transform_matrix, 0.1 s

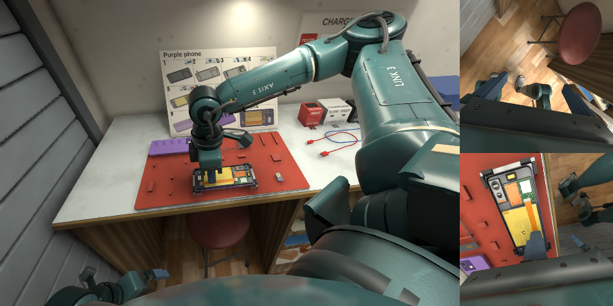R 385 -205 912, 0 0 -100, -88 47 1, 0. L 325 54 688, 10 -38 -92, 4 -92 38, 110. Base. Head -37 42. Camera 97 -50 1289, 60 -45 -67, -60 -80 0
right matrix: -0.471 -0.882 -0.005 0.385 -0.882 0.471 0.004 -0.205 -0.002 0.006 -1.000 0.912; gripper: 0.000
left matrix: 0.994 0.038 0.101 0.325 0.074 -0.924 -0.376 0.054 0.079 0.382 -0.921 0.688; gripper: 0.110
base: 0.000 0.000 0.000
head: -0.639 0.728

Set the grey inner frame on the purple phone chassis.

right matrix: -0.470 -0.882 -0.004 0.395 -0.882 0.470 0.006 -0.215 -0.003 0.006 -1.000 0.926
left matrix: 0.994 0.038 0.102 0.325 0.074 -0.923 -0.376 0.054 0.080 0.382 -0.921 0.689
head: -0.638 0.728
